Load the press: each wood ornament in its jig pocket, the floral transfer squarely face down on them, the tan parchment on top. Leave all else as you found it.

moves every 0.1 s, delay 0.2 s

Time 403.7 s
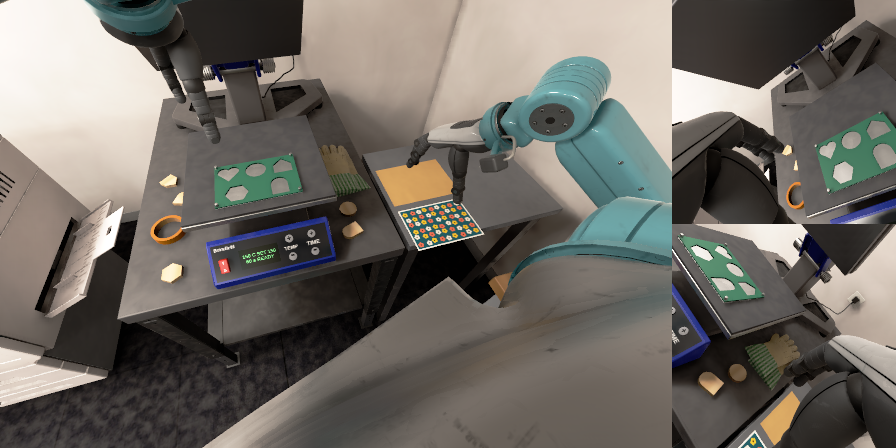C553 R548589343500600500445500584096t515488623i521606624m504606625e613576287 L456549332500600500555500416096t515512623i521394624m504394625e415515263 E467554

hold
B501501497
B505505488
B510509476
B516514464
B520518454
B524521445
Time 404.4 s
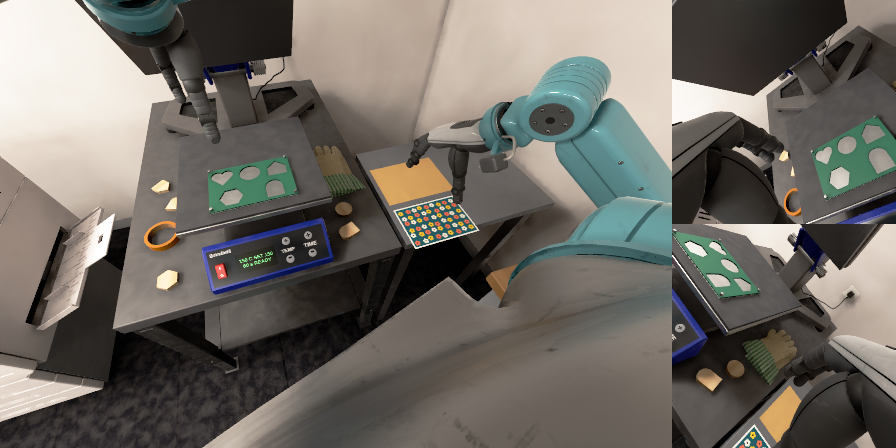C553 R547589343500600500445500584096t515488623i521606624m504606625e613577288 L456549332500600500555500416096t515512623i521394624m504394625e416515262 E467554

B528523438
B530525432
B532526428
B533527426
B533527426
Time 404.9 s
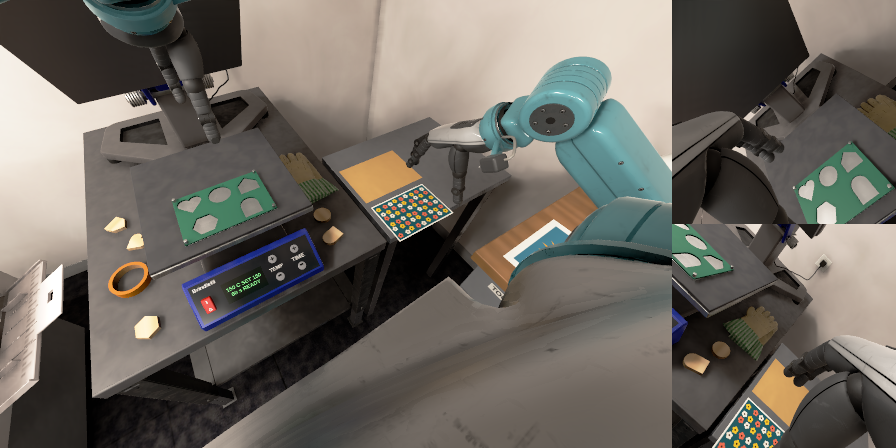C553 R548589343500600500445500584096t515488623i521606624m504606625e613577289 L456549332500600500555500416096t515512623i521394624m504394625e417515260 E467554

B532527427
B530525431
B527523437
B524520445
B520517454
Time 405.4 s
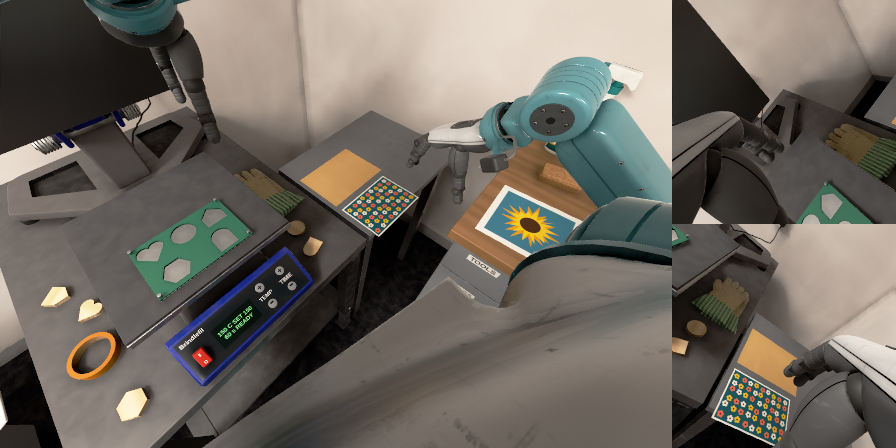C553 R548589343500600500445500584096t515488623i521606624m504606625e614577289 L456549332500600500555500416096t515512623i521394624m504394625e417515261 E467554

B516514463
B511510474
B506505486
hold
hold
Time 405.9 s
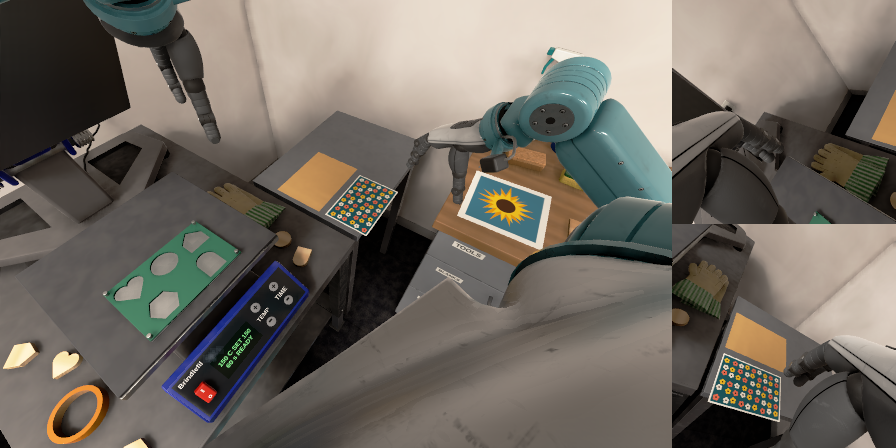C554 R548589343500600500445500584096t515488623i521606624m504606625e613577287 L456549332500600500555500416096t515512623i521394624m504394625e416515263 E467554

hold
hold
hold
hold
hold
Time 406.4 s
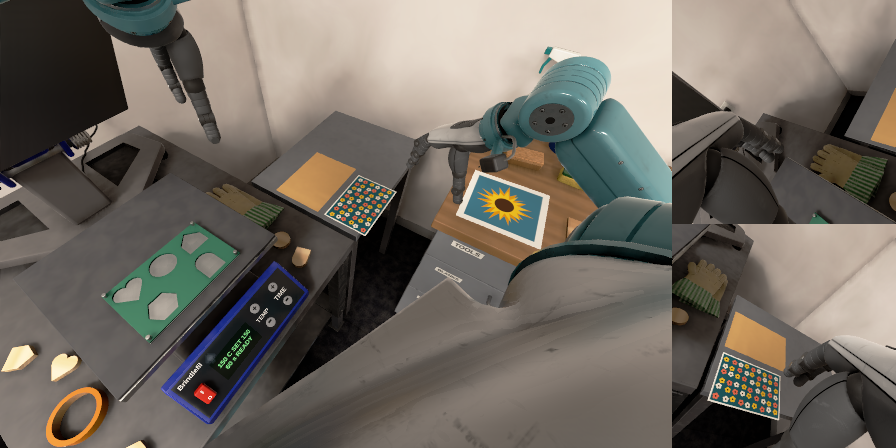C553 R548589343500600500445500584096t515488623i521606624m504606625e613576287 L456549332500600500555500416096t515512623i521394624m504394625e416515263 E467554

R500502500 L500502500e500506502
R500508501e495514501 L500508500e499521506
R500516501e488532503 L500516501e500537509
R500524502499500500500e486538503 L499524501e500545511
R499530503e492532501 L500528501e500547510
R499531502499500499500e497525500 L500527500e501545510
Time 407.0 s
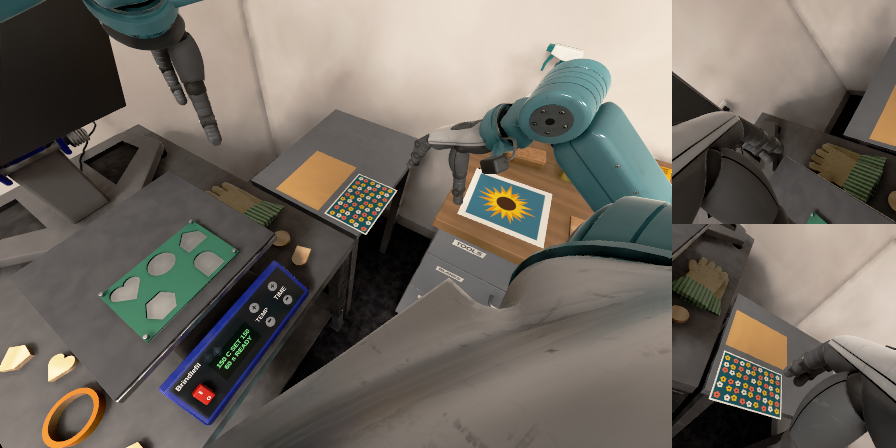C553 R548590343500600500445500584096t515488623i521606624m504606625e611580287 L456549332500600500555500416096t515512623i521394624m504394625e415520265 E467553

R499528501498500499500e498522502 L500524500e502541509
R499525502498500499500e498520503 L500521500e503538509
R499522502e499518504 L501518500e505536509
R499515501e500517506 L501512499e506530508
Re499509505 Le504515505
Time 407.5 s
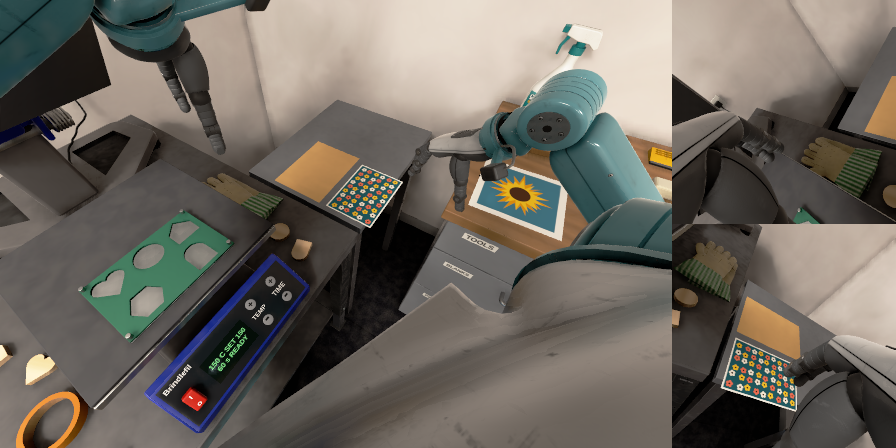C553 R549593341501600497445504584096t515488623i521606624m504606625e610582284 L458551330500600500555500416096t515512623i521394624m504394625e418531267 E467554

hold
hold
hold
hold
E501504
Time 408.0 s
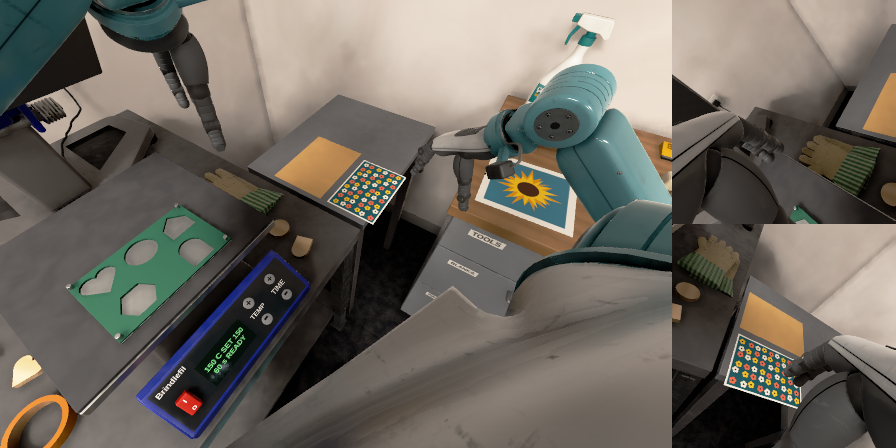C553 R550591340502600497445504584096t515488623i521606624m504606625e611581285 L459548328500600500555500416096t515512623i521394624m504394625e420534268 E467554

E505519
E510537
L500500500 E512544
E509533
hold
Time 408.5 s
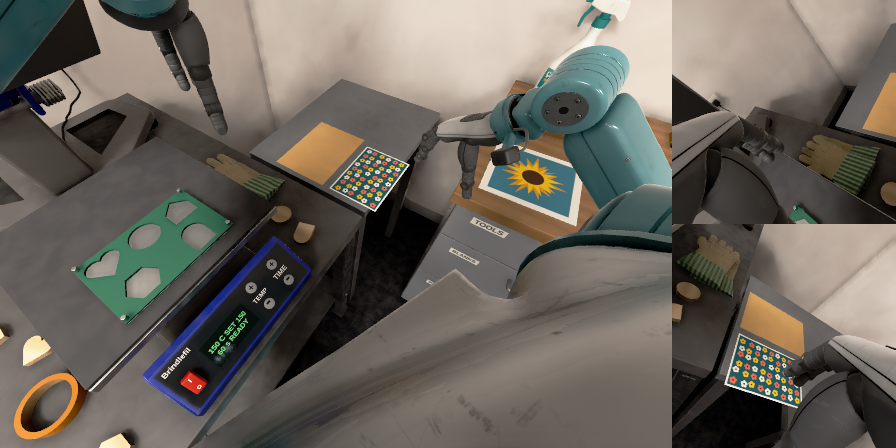C557 R552590340502600497447504585096t515488623i521606624m504606625e612580284 L460548330500600500553500415096t515512623i521394624m504394625e421533271 E468557

hold
hold
hold
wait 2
R488500503t500502501i500498501m500497500 L495504491t500498501i500502501m500503500e490500496
R474500506500499500500t500508501i500492501m500492500 L489509480500501500500t500492501i500508501m500508500e477500490
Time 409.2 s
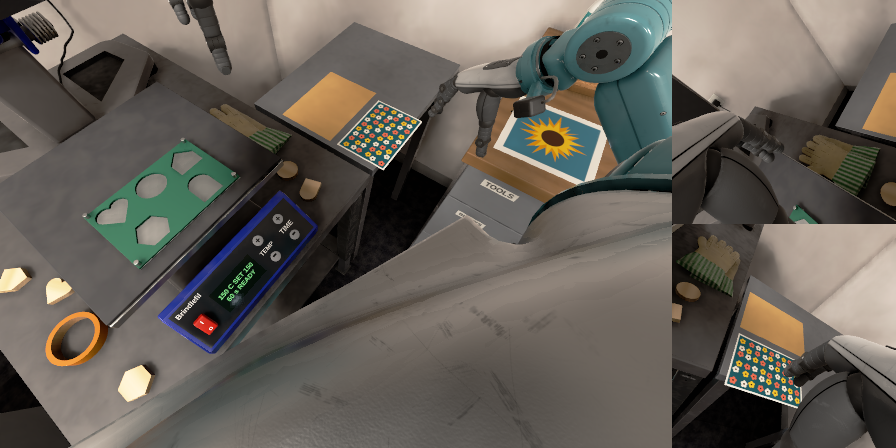C564 R555589340501600497449504586096t515488623i521606624m504606625e613578282 L463546333500600500551500414096t515512623i521394624m504394625e422531275 E470564

R458500508500497500500t500511501i500489501m500488500 L481515468500504500500t500489501i500511501m500512500e461496480
R447500509500494500500t500512500i500487500m500488500 L476518460500508500500t500488500i500513500m500512500e449491469
R450500508501492500500t500508500i500493500m500494500e495458550 L477518461500512500500t500488500i500511500m500512500e451490465
R459500508501491501500t500505500i500498500e489472539 L482515466499515500500t500496500i500502500m500501500e459492465
R463500508500491502500t500503500i500499500m500498500e474506530 L485513470499516500500t500497500i500501500m500501500e465500467
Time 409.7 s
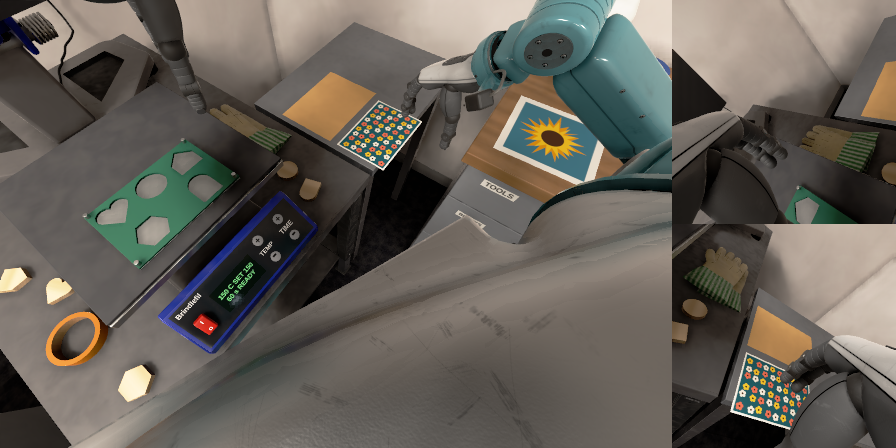C564 R538589343502600496445504584080t515499624i521594626m504595625e612569299 L456552320500600501545501411080t515501624i521406625m504405625e406529267 E470564

R455500509500489502500m500499500e456531529 L482515468499520500500t500498500m500501500e465512461
R443500510501485501500t500506500i500496500m500498500e443533531 L478518462499526499500t500493500i500504500m500504500
R436501511502483501500t500502500i500498500m500497500e439525530 L475519458499530499500t500498500i500502500m500502500e463529440
R436502511502482501500t500504500i500498500m500498500 L475519456500531500500t500497500i500502500m500501500
R439508512501483502500t500499500m500497500 L476519457500531500500t500501500m500502500
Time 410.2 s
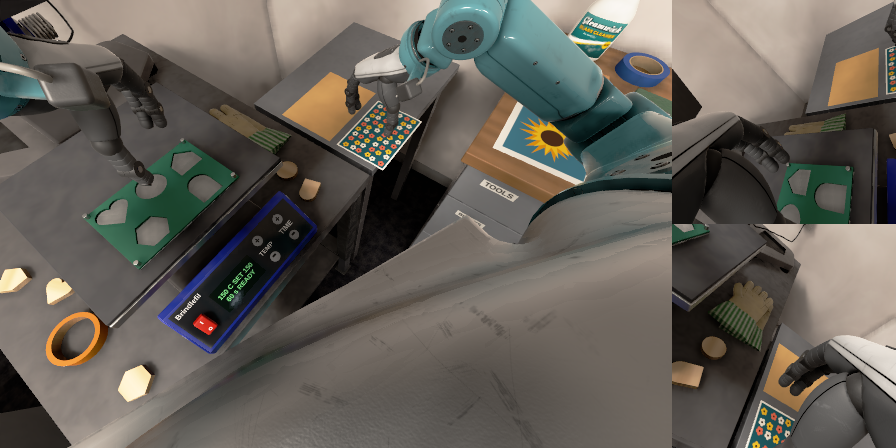C564 R514589348502600497430503571070t515505624i521589625m504591625e594571317 L446560301500600501510501401067t516493624i521411625m504411625e385533245 E470564

R441516512501483502500 L477519457500530500500
R447529510501483502500 L476520457499531500500
R454541509501484502500 L475520457499531499500
R467551507501486502500 L475520458500531499500
R479558505501489502500 L476521459500531500500
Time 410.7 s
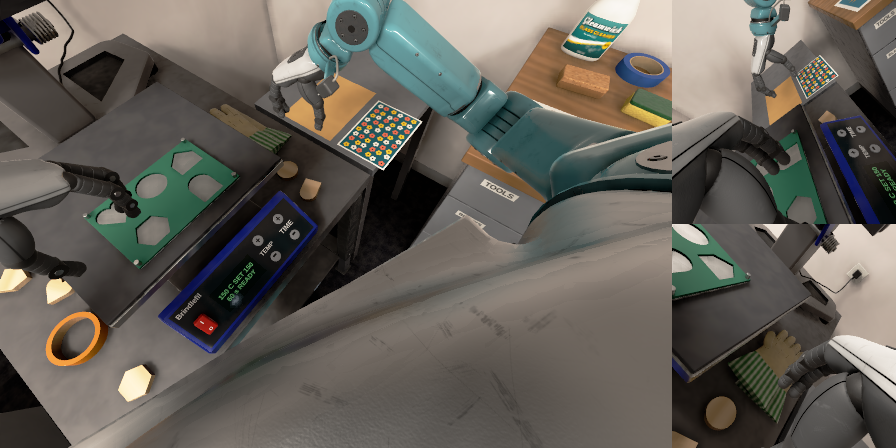C564 R481596354501600499410501544066t515507624i521588625m504588625e566578326 L433571277500600501454501411064t516492624i521413625m504413625e374542205 E470564

R489553502500494502500 L477524460500531500500
R496540501500498501500 L478527462500531500500
R501525501 L479532464499531500500
L481537467499531500500
L483543471500530500500
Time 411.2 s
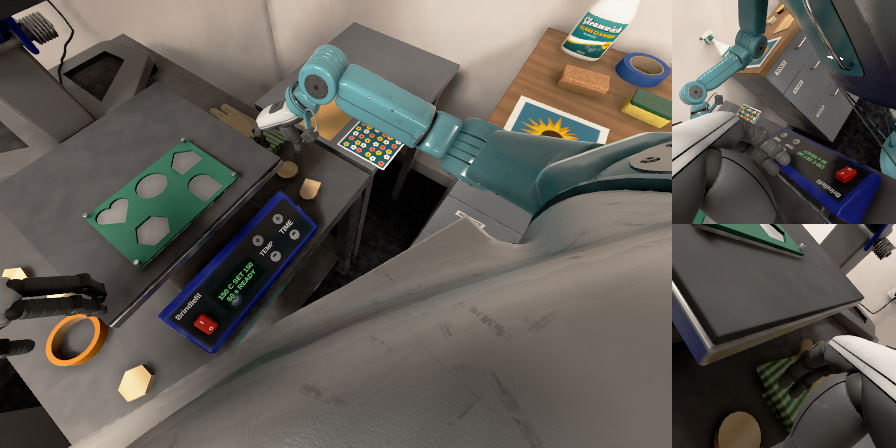C564 R470622356499600500404499528066t515506624i521588625m504588625e558585322 L421583255501600501413502450064t516492624i521413625m504413625e379537177 E470564

R500500501 L486548476500529500500
L489552482500524500500
L492555487500518501500
L495549492500511501500
L498537496
